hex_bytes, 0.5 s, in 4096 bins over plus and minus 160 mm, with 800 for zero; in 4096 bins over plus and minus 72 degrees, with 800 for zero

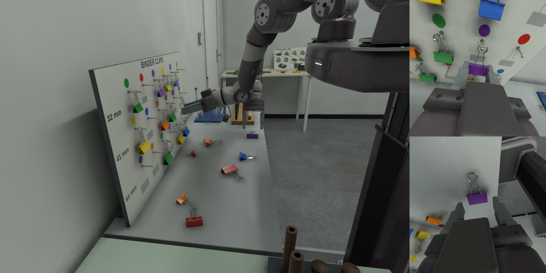R 201 376 980, -8 90 -42, 98 -1 -21, 67. L -84 244 866, -94 29 18, 19 -1 98, 41. Base. Camera 425, -2 39 92, 100 5 0

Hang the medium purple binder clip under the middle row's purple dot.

80A7F89807F97FF808B568087FA8C17FE8017F570D800800800
